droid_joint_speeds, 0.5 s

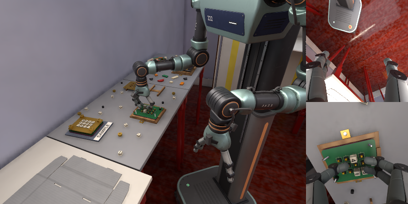R joints -6 3 97 3 -92 51, 384 -254 47, 0 0 -100, 63 -77 0, 31, tips 0 -26 129, 12 23 131, -12 22 130. L joints -28 5 128 4 -99 -75, 263 250 115, 0 0 -100, -21 98 0, 126, tips 0 75 145, 12 -74 147, -12 -74 147. Torso joints 924. Base. Camera 546 602 621, -21 -82 -53, -96 28 -6

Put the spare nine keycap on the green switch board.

[0.47, 0.38, -0.49, 0.39, 0.03, 0.51, 0.73, 0.000, 0.002, 0.000, 0.000, 0.000, 0.000, 0.000, 0.000, 0.000, 0.00, 0.01, 0.00, 0.01, 0.00, 0.00, 0.00, 0.000, 0.000, 0.000, 0.000, 0.000, 0.000, 0.000, 0.000, 0.000, 0.000, 0.000, 0.000, 0.000]
